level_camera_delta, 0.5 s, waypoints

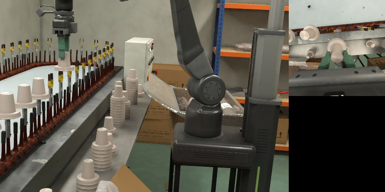R -279 178 1401, 1 100 0, 10 0 99, 36. Base. Camera 454, 1 22 97, 100 -5 0

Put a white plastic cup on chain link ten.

R448505512500500500496
